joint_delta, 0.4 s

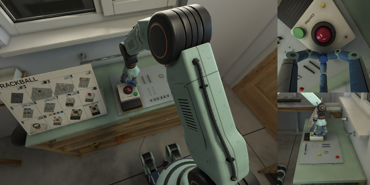R joints -9 36 89 -3 45 -6, 519 86 66, -1 0 -100, 96 29 -1, 22, tips 0 -20 132, 16 9 132, -16 8 132. Torso joints 172. Base. Head -17 57. Camera 46 189 698, 52 -16 -84, -30 -95 0

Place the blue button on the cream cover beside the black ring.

R501502501502495498485t500501499i498498498m502498499 B500500500
